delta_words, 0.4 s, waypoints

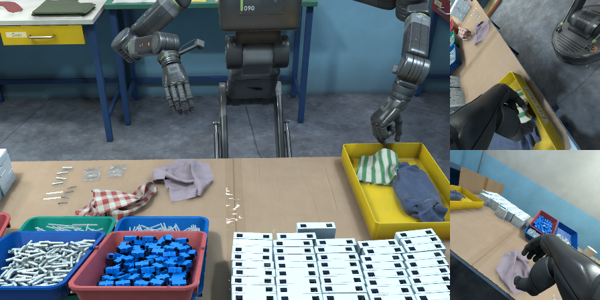R -114 645 1257, 23 93 -30, 15 -34 -93, 44, tips 14 18 124, 21 76 125, 4 76 125, -13 77 121, -28 79 109. L 480 729 1203, 36 93 -11, 93 -36 4, 11, tips 15 -28 124, 15 -65 125, 6 -43 74, -10 -40 66, -22 -39 60. Base. Camera 808, -1 53 85, 100 1 0

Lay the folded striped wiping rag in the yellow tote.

R right 0 open 1t500500500i500500500m500500500r500500500l500500500 L left 17 up 46 away 5 ccw 9 tipleft 11t500500500i500499500m500500499r500500500l500500500 B500500500
